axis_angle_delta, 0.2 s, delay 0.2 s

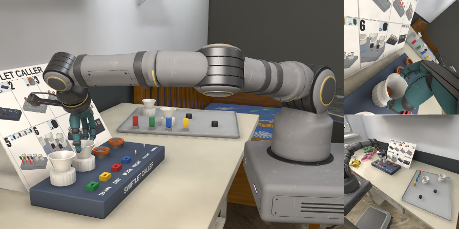R 575 3 104, -1 -1 -100, -13 -99 1, 49, tips 11 7 104, 21 69 105, 6 69 106. Base. Camera 315 853 395, 5 -97 -24, -100 -6 1

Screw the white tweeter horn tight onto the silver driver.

position: 0.0 0.1 0.2; rotation: 0.17 -0.10 -0.98 2.7; gripper: 5.3; thumb: 0.0 -0.2 0.0; index: 0.0 0.3 0.0; middle: 0.0 0.3 0.0
base: 0.0 0.0 0.0
